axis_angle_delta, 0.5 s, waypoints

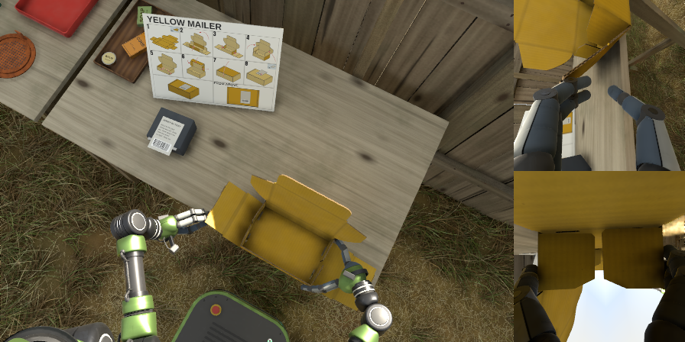R 479 -99 896, 4 88 -47, -100 2 -5, 126, tips 0 -93 134, 12 88 137, -12 91 136. L 419 262 910, 66 -67 -33, -40 6 -91, 24, tips 0 21 145, 12 -20 147, -12 -20 147. Base. Camera 325 33 2179, 23 12 -96, 48 -88 0

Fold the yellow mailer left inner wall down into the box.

right position: 0.0 0.0 0.0; rotation: 0.36 -0.84 0.40 0.1; thumb: 0.0 0.1 0.1; index: 0.0 0.1 0.0; middle: 0.0 -0.1 0.1
left position: 1.8 -9.1 3.6; rotation: 0.40 0.05 -0.91 10.8; gripper: 2.4; thumb: 0.0 0.1 -0.1; index: 0.0 0.0 0.0; middle: 0.0 0.0 0.0
base: 0.0 0.0 0.0
